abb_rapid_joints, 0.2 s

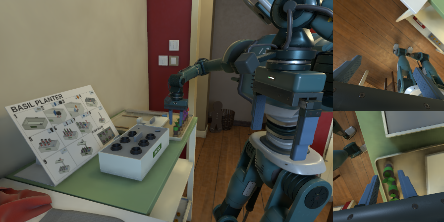R joints 55 75 -71 129 73 -83 -13, 327 -294 89, 0 1 -100, 92 -40 0, 39. L joints 98 91 -70 139 113 -108 51, 253 329 293, 0 -1 -100, 0 -100 1, 110. Torso joints 474. Base. Camera 490 643 447, -12 -95 -30, -99 12 0
T_ROB_R: MoveAbsJ [54.6,75.0,-71.4,129.1,73.3,-82.9,-12.6], vmax, fine, tool0;
T_ROB_R: g_MoveTo 39.4;
T_ROB_L: MoveAbsJ [98.4,91.1,-69.7,138.5,112.6,-108.3,51.3], vmax, fine, tool0;
T_ROB_L: g_MoveTo 110.0;
Set_torso [474.2];
Set_base [0.0,0.0,0.0];

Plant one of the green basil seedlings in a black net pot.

T_ROB_R: MoveAbsJ [52.6,74.3,-72.6,127.9,70.8,-80.7,-12.7], vmax, fine, tool0;
